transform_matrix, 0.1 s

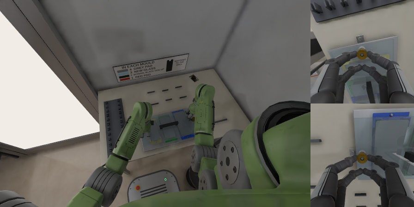R 418 -354 50, 0 0 -100, 1 100 0, 19, tips 19 -17 147, 18 18 146, -18 7 143, -18 -5 143. L 397 -39 51, 0 0 -100, 97 -23 0, 19, tips 19 17 146, 18 -18 146, -18 -7 143, -18 7 143. Base. Head -15 58. Camera 99 -19 833, 51 -14 -85, -26 -97 0
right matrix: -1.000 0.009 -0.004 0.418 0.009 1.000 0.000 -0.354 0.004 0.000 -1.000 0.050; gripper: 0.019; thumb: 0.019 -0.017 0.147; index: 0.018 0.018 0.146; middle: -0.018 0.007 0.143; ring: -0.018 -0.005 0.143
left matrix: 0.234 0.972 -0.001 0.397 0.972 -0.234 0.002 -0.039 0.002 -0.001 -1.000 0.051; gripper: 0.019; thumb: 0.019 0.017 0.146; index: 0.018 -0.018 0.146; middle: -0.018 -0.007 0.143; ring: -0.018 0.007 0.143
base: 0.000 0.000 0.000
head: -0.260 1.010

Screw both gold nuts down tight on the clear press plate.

right matrix: -0.856 0.516 0.000 0.415 0.516 0.856 0.001 -0.363 0.001 0.001 -1.000 0.050; gripper: 0.004; thumb: 0.019 -0.007 0.142; index: 0.018 0.005 0.142; middle: -0.018 0.006 0.142; ring: -0.018 -0.004 0.142
left matrix: 0.696 0.718 0.000 0.389 0.718 -0.696 0.003 -0.035 0.003 -0.002 -1.000 0.051; gripper: 0.004; thumb: 0.019 0.008 0.144; index: 0.018 -0.006 0.142; middle: -0.018 -0.005 0.143; ring: -0.018 0.004 0.142
